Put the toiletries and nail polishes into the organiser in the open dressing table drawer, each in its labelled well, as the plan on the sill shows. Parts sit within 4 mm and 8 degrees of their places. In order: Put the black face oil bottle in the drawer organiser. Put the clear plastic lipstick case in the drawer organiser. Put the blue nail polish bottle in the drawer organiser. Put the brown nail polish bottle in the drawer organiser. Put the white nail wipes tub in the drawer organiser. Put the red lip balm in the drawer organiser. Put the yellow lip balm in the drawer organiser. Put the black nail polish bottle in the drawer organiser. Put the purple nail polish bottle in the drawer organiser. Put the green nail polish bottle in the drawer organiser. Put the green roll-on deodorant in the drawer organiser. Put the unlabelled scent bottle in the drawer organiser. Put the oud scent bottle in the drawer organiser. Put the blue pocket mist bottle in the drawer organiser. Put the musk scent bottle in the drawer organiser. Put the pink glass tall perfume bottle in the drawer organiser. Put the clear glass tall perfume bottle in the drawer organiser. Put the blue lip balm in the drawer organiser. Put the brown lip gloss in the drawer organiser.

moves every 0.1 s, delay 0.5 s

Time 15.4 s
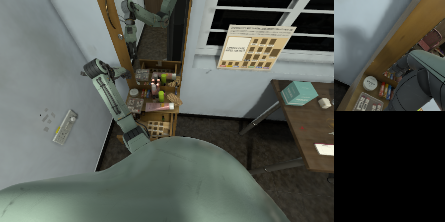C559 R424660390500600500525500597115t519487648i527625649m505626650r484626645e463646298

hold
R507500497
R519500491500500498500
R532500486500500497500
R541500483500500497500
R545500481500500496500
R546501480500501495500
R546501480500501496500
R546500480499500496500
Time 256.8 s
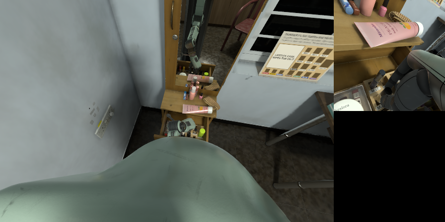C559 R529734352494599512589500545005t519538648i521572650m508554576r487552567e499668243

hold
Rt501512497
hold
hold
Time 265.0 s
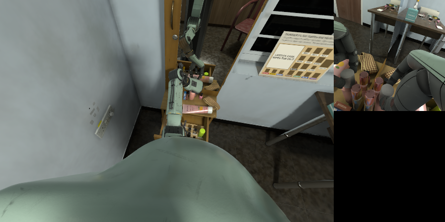C559 R544690407508592538598500481011t519534648i521577650m509553579r487550571e503650302

R514501495
R510503497
R505504499
R502502500
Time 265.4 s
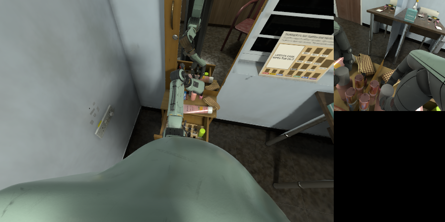C559 R548688404508592537598500481012t519534648i521577650m509554576r487551568e504652300

hold
hold
R500500500t502517495i503483495r500501499
Rt501507499i501493499
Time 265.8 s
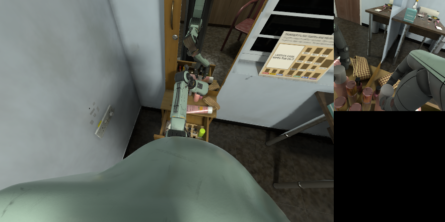C559 R553689402508592537598500481012t519534648i521577650m509554576r487551568e506653298

Rt500499500i500501500r500499500
Rr500499501
Rt500499500
Ri500500499
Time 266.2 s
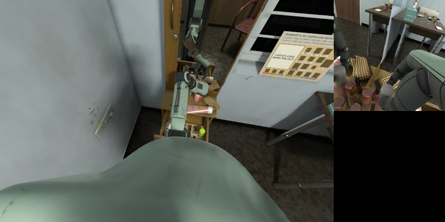C559 R553690402508592537598500481012t519534648i521577650m509554576r487551568e506653298

Rt500498500i499502500
Rt500496500i499504500
hold
Rm500499503r500499503
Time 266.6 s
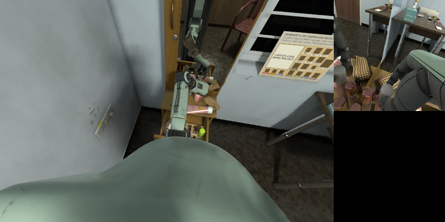C559 R553690402508592538598499481015t519532648i521579650m509554576r487551568e506653298

Ri500502500m500498508r500499506
Rm500498509r500499506
Rm499500508r500499507
Rm499500503r500499505
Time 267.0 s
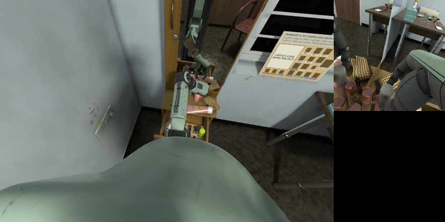C559 R553690402508592538598500481019t519530648i520582650m509554576r487551568e506653298

Rm500500503r500499504
R500499500m500500503
R501497506499496500500
R502494512497491500500
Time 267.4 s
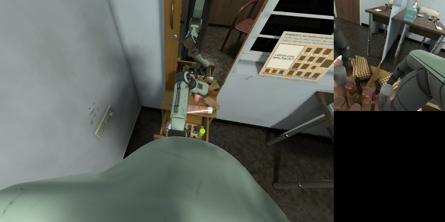C559 R553690402508592538598500481021t519528648i520584650m509552584r487549574e506653298

R501491515495484499500
R499489515494477498500
R497488509493473497500
R495489501493472496500t501501500
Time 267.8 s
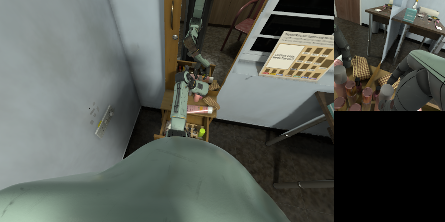C559 R553689402507592537598499482021t519528648i520585650m508552589r487548579e506653298

R496492495494472495500t500504500i500496500
R497494493495472495500
R497496493495472494500i500496500
R498497493495472494500t500504499i500496499
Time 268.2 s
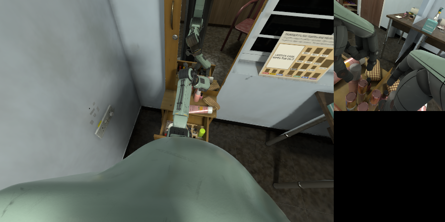C559 R553686408500595530599497510021t519528648i520585650m508552589r487548579e508651300

R499498494495472494500t500499500i500500501
R500497496496472494500t500502500i500498500
R500498496496472493500t501508499i501491498m500500497r500501498
R500498497497472492500t500499500i500498499m500501500r500500501
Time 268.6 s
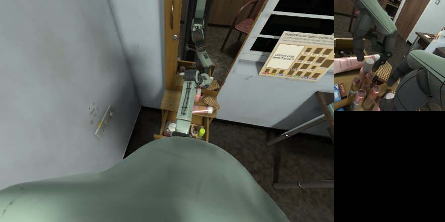C559 R551682406497598520586492551016t519532648i520582650m508552589r487548579e510654296

R500499498497472492500t500497501i500503501r500500501
R500499499497472493500m500500502
R501499500498472493500
R501499500499472492500
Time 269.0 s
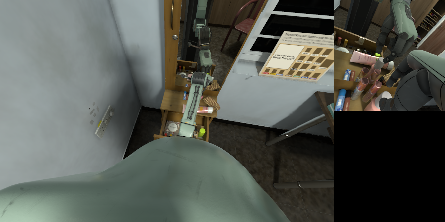C559 R551681403500599512556490583013t519533648i520580650m508552589r487548579e513656291

R501499500500472491500
R501499500501472492500
R501500500501472492500
R501500500502473492500
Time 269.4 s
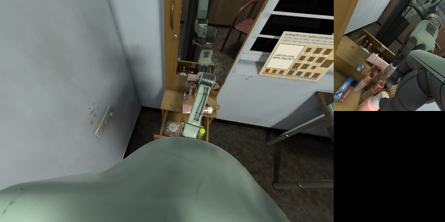C559 R551680402508599509515490598015t519532649i521580650m508553589r487548580e516655291

R501500501503473493500
R502500501504472493500
R503500501504472493500
R504501502505472494500
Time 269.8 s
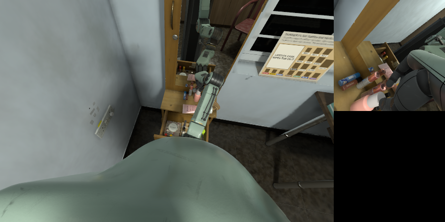C559 R551680403516597515471490595015t519532649i521580650m508552590r487548580e521654292

R504502504505472495500
R504503505505472495500
R503504506505472495500
R502507506506472495500
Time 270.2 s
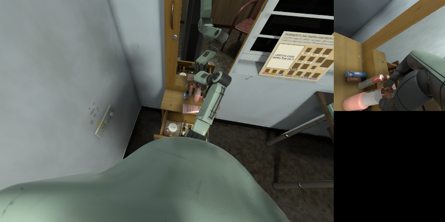C559 R552680404519594528433492574015t519532649i521580650m508552589r487548580e525651295

R501510506506475496500
R500511504505479497500
R499507502503487498500
hold
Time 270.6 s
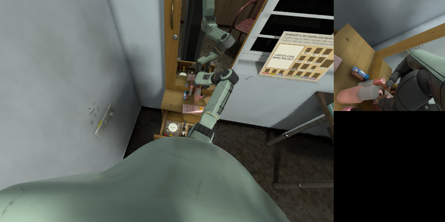C559 R553681406512590542408494538015t519532649i521580650m508552589r487548580e532645301

R500500500
hold
hold
R500508501501494500500
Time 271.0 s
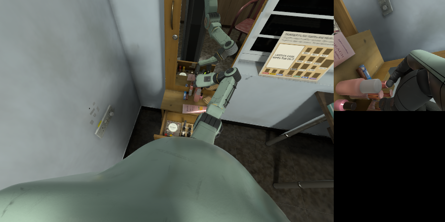C559 R553685409500585552400498504015t519532649i521580650m508552589r487548580e538635308

R499515502503488499500
R500516504504489499500
R500515506503492499500
R500512506502495499500
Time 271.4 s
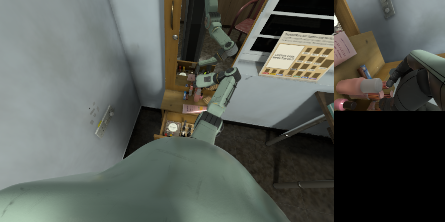C559 R553685409500585552400498502015t519532649i521580650m508552589r487548580e539634310

R499508504501497499500
R499504502
hold
hold
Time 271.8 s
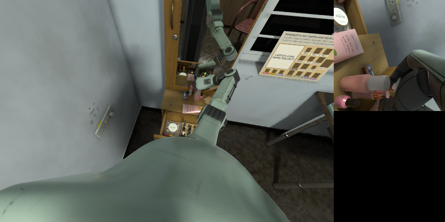C559 R553691410493583555401499488015t519532649i521580650m508552589r487548580e542628314

Rt500503500i500497500
Rt500507500i500494500
Ri500493500
Rt500506500i500493500
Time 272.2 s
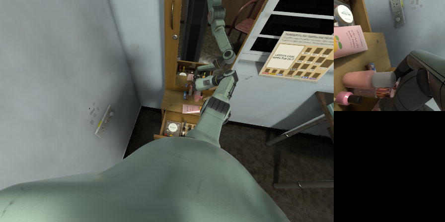C559 R552694412491582556401500484015t519532649i521580650m508552589r487548580e544620318

Rt501503499i501495499
Rt501508497i501491497m500500497r500500497
Rt501513495i502487495m500500496r500500496
Rt501514496
Rt501514496i502487496m500500496r500500496
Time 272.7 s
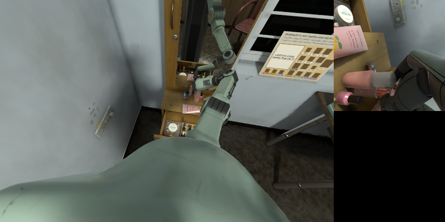C559 R552694412491582556401500484009t519536649i521576651m508552589r487548580e544620318

Rm500500496
Rm500500496r500500497
Rm500500496r500501497
hold
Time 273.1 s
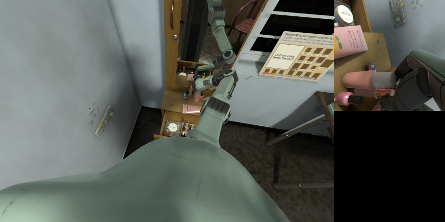C559 R552694412491582556401500484007t520537649i521574650m508552587r487548577e544620318

R500499500m500500496r500501497
R499493499501500500500
R498487498502501500500m500501497r500501497
R498480497502501499500
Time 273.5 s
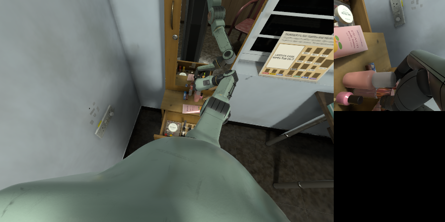C559 R552694412491582556401500484007t519537648i521574650m508553582r487549573e544620318

R497474497502501499500
R496472497503502499500m500501499r499501499
R496469496504503499500
R495465494504503499500
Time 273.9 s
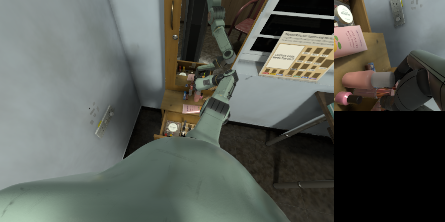C559 R552693412491582557401500484007t519537648i521574650m508553578r487550570e543622317

R493465491505503500500
R488471485506503501500
R484477478506502502500
R485491468503502502500
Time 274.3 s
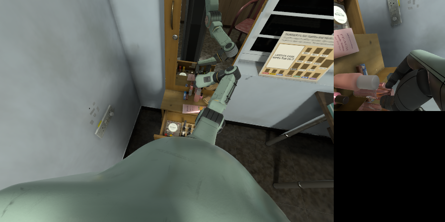C559 R551682411494580560401503487008t519537648i521574650m508554576r486551568e540632311

R488506458498503502500
R493515453494504500500
R498518452492505499500
R501521453492505498500
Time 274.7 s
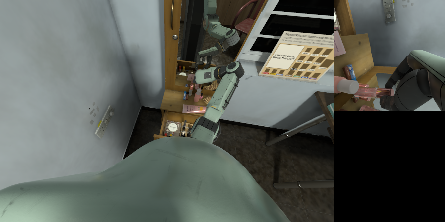C559 R548668406498575566400504492008t519537648i521574650m508554576r486551567e535640304

R503525455492505498500
R505531459492503499500
R506536464494501500500
R508543473496497500500
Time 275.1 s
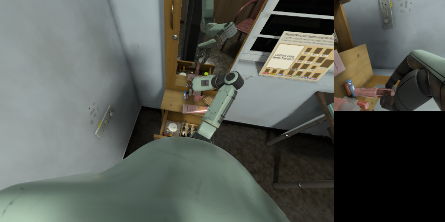C559 R543668389501576565400503497008t519537648i521574650m508554576r486551567e529652291

R510548481498495501500
R512550487500493502500
R512551490502492502500
R511548492502492502500
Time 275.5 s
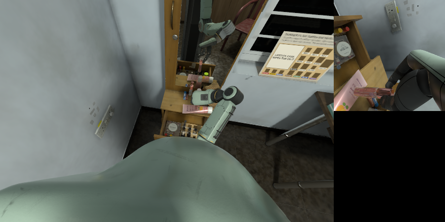C559 R544677371507582557400506504008t519537648i521574650m508554576r486551567e523660277

R510543493501493502500
R508533495501495501500
R505523496501496501500
R503511498
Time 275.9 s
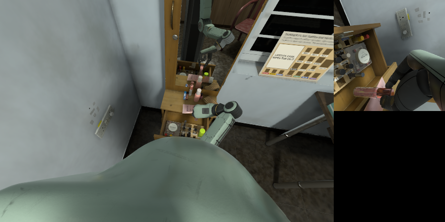C559 R548699360502584554400504497008t519537648i521574650m508554576r486551567e522662271

R501503499
hold
hold
hold
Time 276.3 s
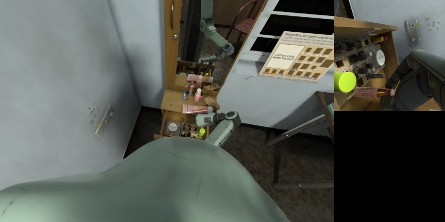C559 R552718357492582556401500486008t519537648i521574650m508554576r486551567e526660272

hold
R499501500499500501500
R499502500499500502500
R499503501
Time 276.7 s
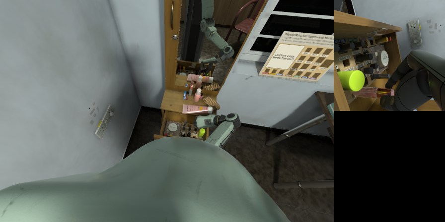C559 R553721356491582557401500484008t519537648i521574650m508554576r486551567e527660273

R500503500
R500503500
R500503500
R500504500
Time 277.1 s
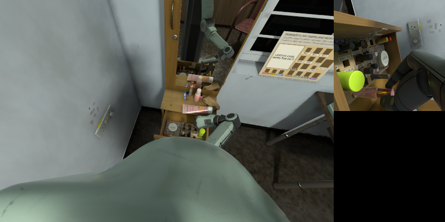C559 R552721356491582556401500484008t519537648i521574650m508554576r486551567e527660273

R500503500
R500502500
hold
hold
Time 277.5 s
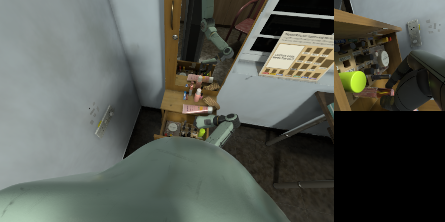C559 R552723356490582556401498484008t519537648i521574650m508554576r486551567e528659274

hold
R500503500
R500506500
R500507500
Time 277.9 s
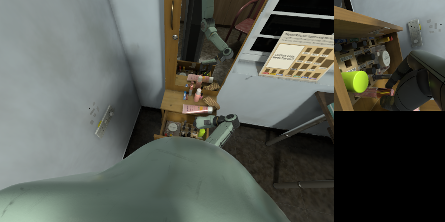C559 R552724356490582556401498484008t519537648i521574650m508554576r486551567e528659274

R500506500
hold
R501501500
hold
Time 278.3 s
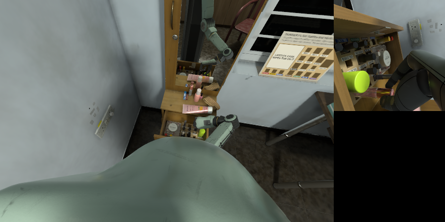C559 R552725357490582556401498484008t519537648i521574650m508554576r486551567e528659274

hold
hold
R499501500
R499503500t502510498i502490498
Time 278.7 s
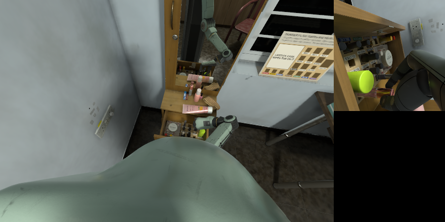C559 R552727357490582556401498484008t519537648i521574650m508554576r486551567e529659274

Rt501503499i501497499
Rt500499500i500500499
Ri500501500
Rt500499500
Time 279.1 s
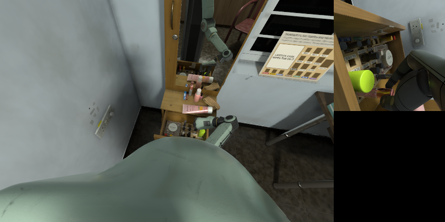C559 R552728357490582556401498484008t519537648i521574650m508554576r486551567e529659275

Ri500501500
Rt500497500i499502500
Rt500494500i499506500m500498503r500499504
Rt500495500i499505500m500499505r500499506
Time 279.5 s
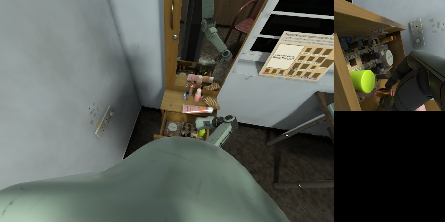C559 R552728357490582556401498484010t519536648i521575650m508554576r486551567e529659275

Rm500499509r501499506
Rt501500500m500501506r501499507
Rm500500503r500499506
Rt500501500m499500503r500499505
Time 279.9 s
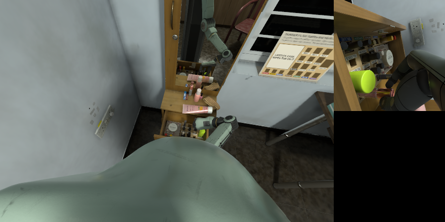C559 R552728357490582556401498484013t519534648i521577650m508554576r486551567e529659275

hold
hold
R500496494499505500500m500500503
R499491489497510500500
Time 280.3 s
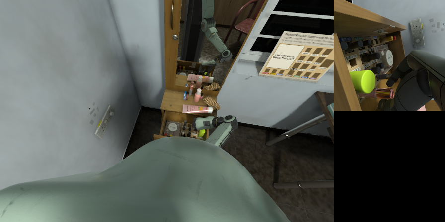C559 R552728357490582556401498484018t520530648i520582650m508553584r487549576e529659275

R497484488494517501500
R495479492492524502500m500500502
R493477499491527503500m500500501
R493477507492528504500t500501500i500498500
R493477512493528505500t500502500i500496499
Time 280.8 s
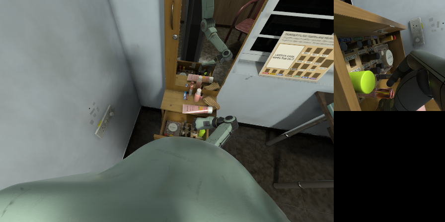C559 R552728356490582556401498485017t519531648i520582650m508553586r487549579e528660273

R493477514493528506500t501506499i501492498m500500498r500500498
R493477516493527506500t500499500i500499500m500500501r500500501
R493479517494527507500t500503500i500497500m500500499r500499500
R493481519495528507500t499498501i499503501m500500501r500500501
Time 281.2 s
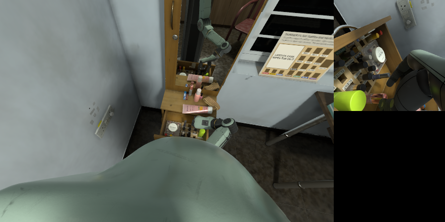C559 R551719352506589546402496520017t519531648i520582650m508552589r487549579e518665264

R494483520496528508500
R495484521497528508500
R495485521497528508500
R495487521498528508500
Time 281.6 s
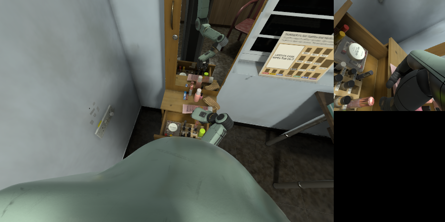C559 R548710357515594530420494559011t520534648i521576649m508552588r487549578e512666261

R496488522499528508500
R496489522499528509500
R496490522500528509500
R496490522501528508500
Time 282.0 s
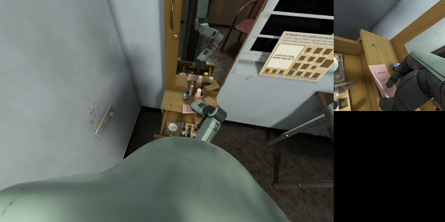C559 R546702365514598516453492588014t519533649i520579650m508552589r487549579e510666262

R495491521502528508500
R495491521503528508500
R495491521504528508500
R495491520505528507500
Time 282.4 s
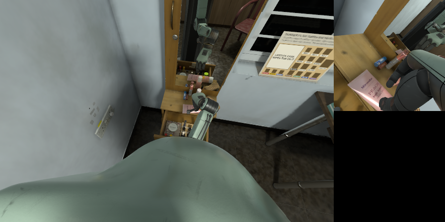C559 R544697375506599508495492600014t519533649i520579650m508552589r487549579e510665266

R495490520506528507500
R495491519506528506500
R496492519506528506500
R497492519507528505500
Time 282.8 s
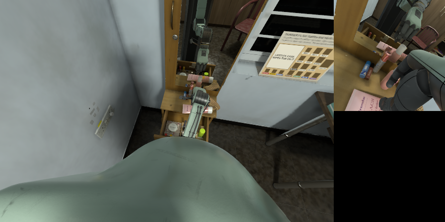C559 R541692384497599510538492592014t519533649i520579650m508552589r487549579e509664272

R499493519508528504500
R500495518508528504500
R501497518508527503500
R502499517508524502500
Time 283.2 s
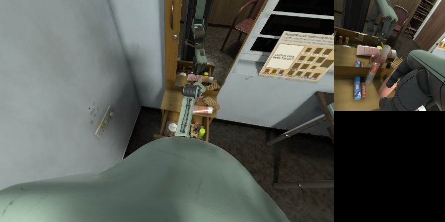C559 R539688393492598521574492567014t519533649i520579650m508552589r487549579e506662278

R502501514507520502500
R502501507504512501500
R500500502
hold
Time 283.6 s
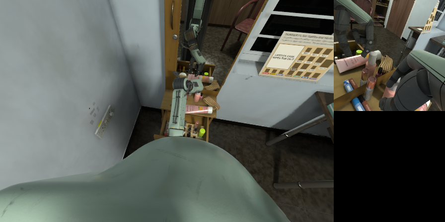C559 R539685402497594534595493529014t519532649i520579650m508552589r487549579e504659287

hold
hold
R501501504502507501500
R502503509504514501500
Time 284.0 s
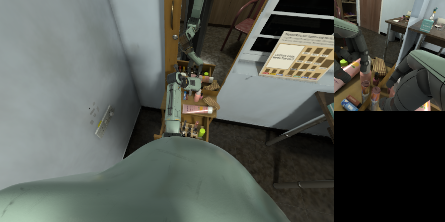C559 R540685408506590543600494500014t519532649i520579650m508552589r487549579e502654295

R503508512505516501500
R502512512506516501500
R502513509505512501500
R501511505504507501500
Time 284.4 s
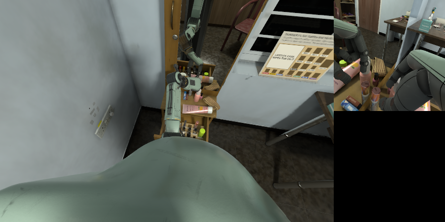C559 R540685408506590543600494500014t519532649i520579650m508552589r487549579e502654296

R501509503503504501500
R501507502502503501500
R501508501
Rt500503500i500498500
